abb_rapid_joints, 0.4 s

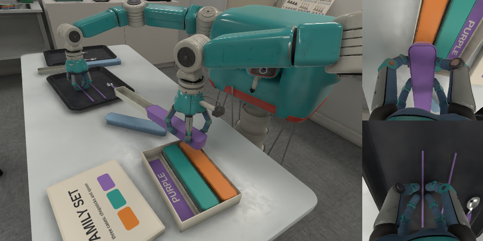R joints 68 78 -72 67 98 -78 -127, 514 -557 15, 1 0 -100, -65 76 -1, 20, tips 0 -17 123, 17 0 123, 0 16 123, -17 0 123. L joints 110 29 -92 85 -71 75 119, 466 16 93, -1 0 -100, 71 71 0, 56, tips 0 34 122, 35 0 122, 0 -35 123, -35 0 122. Torso joints 300. Base. Camera 825 326 455, -60 -56 -57, -71 70 6
T_ROB_R: MoveAbsJ [68.4,78.5,-72.1,67.4,97.8,-77.6,-127.3], vmax, fine, tool0;
T_ROB_R: g_MoveTo 19.8;
T_ROB_R: Set_thumb [0.0,-17.2,122.8];
T_ROB_R: Set_index [17.0,0.0,122.7];
T_ROB_R: Set_middle [0.0,16.0,122.7];
T_ROB_R: Set_ring [-17.0,0.0,122.7];
T_ROB_L: MoveAbsJ [109.8,29.1,-92.5,85.2,-71.1,75.5,119.3], vmax, fine, tool0;
T_ROB_L: g_MoveTo 55.9;
T_ROB_L: Set_thumb [0.0,34.4,122.0];
T_ROB_L: Set_index [35.1,0.0,122.2];
T_ROB_L: Set_middle [0.0,-34.9,122.5];
T_ROB_L: Set_ring [-34.8,0.0,122.3];
Set_torso [300.4];
Set_base [0.0,0.0,0.0];

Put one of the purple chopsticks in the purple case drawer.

T_ROB_R: MoveAbsJ [68.2,78.4,-72.1,67.3,97.7,-77.4,-127.4], vmax, fine, tool0;
T_ROB_R: g_MoveTo 8.7;
T_ROB_R: Set_thumb [0.0,-10.5,122.9];
T_ROB_R: Set_index [11.2,0.0,122.7];
T_ROB_R: Set_middle [0.0,10.3,122.7];
T_ROB_R: Set_ring [-11.3,0.0,122.8];
T_ROB_L: MoveAbsJ [109.8,29.1,-92.4,85.2,-71.1,75.5,119.3], vmax, fine, tool0;
T_ROB_L: g_MoveTo 41.2;
T_ROB_L: Set_thumb [0.0,9.0,111.3];
T_ROB_L: Set_index [-2.0,1.0,104.2];
T_ROB_L: Set_middle [0.0,2.0,104.6];
T_ROB_L: Set_ring [1.8,1.0,104.4];
